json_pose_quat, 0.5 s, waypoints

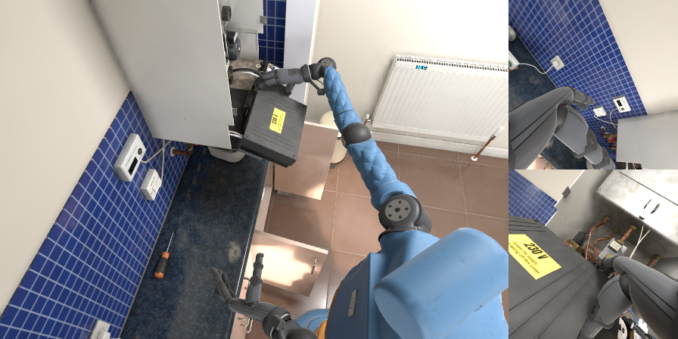R 460 -746 391, 57 15 -80, 77 22 59, 96, tips 18 -17 120, 30 116 117, 6 108 124, -18 106 122. L 413 -46 520, 38 -92 -1, -83 -35 44, 96, tips 17 13 122, 29 -106 124, 6 -107 125, -18 -107 121. Camera 297 176 1302, 14 -53 -84, -98 -21 -4
{"right": {"position": [0.460, -0.746, 0.391], "rotation": [0.192, 0.573, 0.757, 0.247], "gripper": 0.096, "thumb": [0.018, -0.017, 0.120], "index": [0.030, 0.116, 0.117], "middle": [0.006, 0.108, 0.124], "ring": [-0.018, 0.106, 0.122]}, "left": {"position": [0.413, -0.046, 0.520], "rotation": [0.514, 0.663, -0.252, 0.482], "gripper": 0.096, "thumb": [0.017, 0.013, 0.122], "index": [0.029, -0.106, 0.124], "middle": [0.006, -0.107, 0.125], "ring": [-0.018, -0.107, 0.121]}}

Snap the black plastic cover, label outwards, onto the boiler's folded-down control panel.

{"right": {"position": [0.462, -0.747, 0.389], "thumb": [0.017, 0.006, 0.126], "index": [0.033, 0.098, 0.123], "middle": [0.006, 0.096, 0.125], "ring": [-0.022, 0.102, 0.122]}, "left": {"position": [0.414, -0.047, 0.519]}}
